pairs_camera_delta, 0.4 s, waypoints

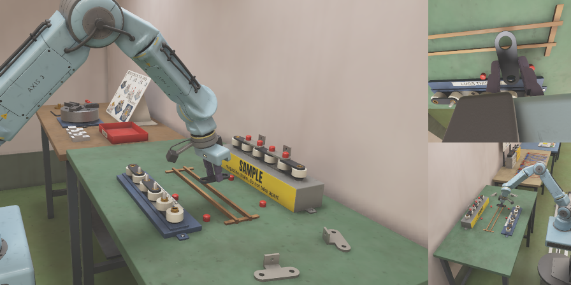R -8 80 1030, 18 89 43, 58 25 -77, 29. Base. Camera 454, 5 -96 -28

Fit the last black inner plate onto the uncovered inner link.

position x=-30 y=+2 z=-34 rotation rx=+1.2 ry=-23.9 rz=-7.1 grip=-28 | base forward=+0 left=+0 turn_left=+0.0
